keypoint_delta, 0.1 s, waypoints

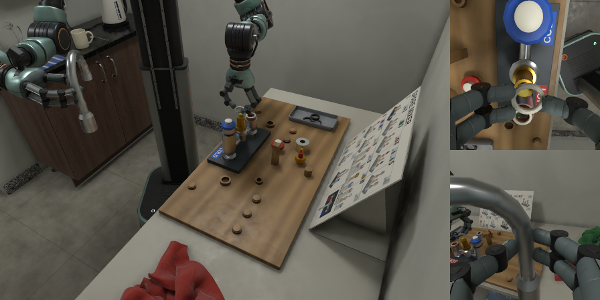R -352 350 640, 97 17 -18, -19 0 -98, 13, tips 0 -15 144, 12 15 145, -12 14 145. L 32 548 861, 0 100 0, -86 0 52, 25, tips 0 25 130, 12 -17 131, -12 -16 131. Base. Camera 717, -2 64 77, 100 3 0

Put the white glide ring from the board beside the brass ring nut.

R500500500498500488503500513t500531482i500471485m500470484 L509519493503497503479500518t500493497i500506497m500506497 B500500500
